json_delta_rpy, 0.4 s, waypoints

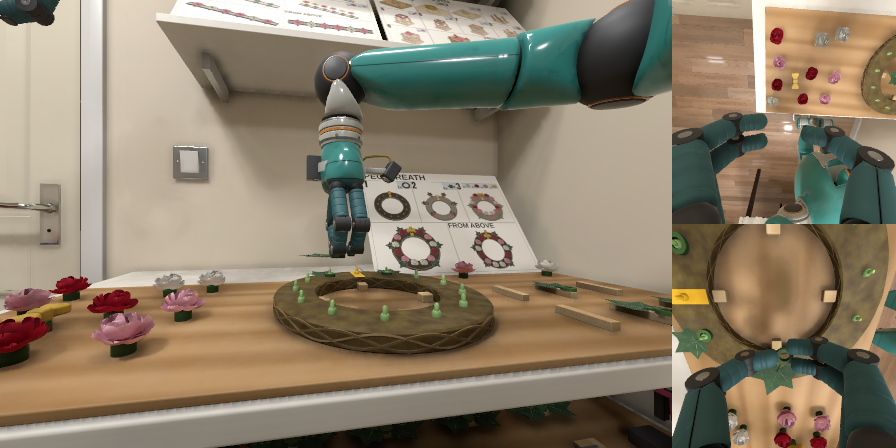R 517 -76 937, -2 0 -100, -100 -5 2, 9, tips 0 -14 129, 12 10 130, -12 14 131. L 480 284 1178, 0 0 -100, 0 -100 0, 32, tips 0 25 130, 12 -24 131, -12 -24 131. Base. Head -9 0. Camera 184 -15 981, 99 -16 0, -16 -99 0

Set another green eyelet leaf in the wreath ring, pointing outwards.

{"right": {"position": {"x": 20.3, "y": 49.0, "z": 0.0}, "rotation": {"roll": 0.3, "pitch": -0.6, "yaw": 12.8}, "grip": 0.00, "thumb": {"thumb_x": 0.0, "thumb_y": 2.2, "thumb_z": -1.2}, "index": {"index_x": 0.0, "index_y": 0.7, "index_z": 0.1}, "middle": {"middle_x": 0.0, "middle_y": -3.7, "middle_z": -1.7}}, "left": {"position": {"x": -0.1, "y": -0.1, "z": 0.1}, "thumb": {"thumb_x": 0.0, "thumb_y": -0.3, "thumb_z": 0.5}, "index": {"index_x": 0.0, "index_y": -0.1, "index_z": -0.1}, "middle": {"middle_x": 0.0, "middle_y": -0.1, "middle_z": -0.1}}}
